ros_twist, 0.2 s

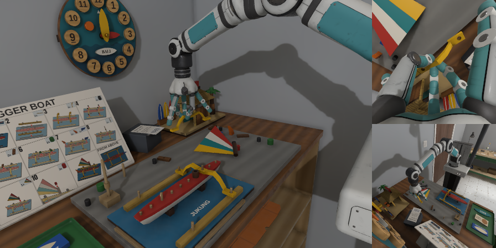R 743 -79 131, 0 0 -100, 99 -16 0, 7, tips 0 -12 146, 99 -32 140, 6 9 146, -7 9 146, -100 -33 140. Base. Camera 119 589 432, 64 -69 -35, -75 -66 -6

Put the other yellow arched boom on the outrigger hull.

twist: {linear: {x: -0.100, y: 0.164, z: 0.115}, angular: {x: -0.01, y: -0.01, z: -0.66}}
gripper: {position: 0.000}
thumb: {thumb_x: 0.000, thumb_y: 0.000, thumb_z: 0.000}
index: {index_x: -0.017, index_y: 0.005, index_z: 0.012}
middle: {middle_x: 0.000, middle_y: 0.000, middle_z: 0.000}
ring: {ring_x: 0.000, ring_y: 0.000, ring_z: 0.000}
little: {little_x: 0.007, little_y: 0.001, little_z: 0.000}
cmd_vel: {linear: {x: 0.000, y: 0.000}, angular: {z: 0.00}}
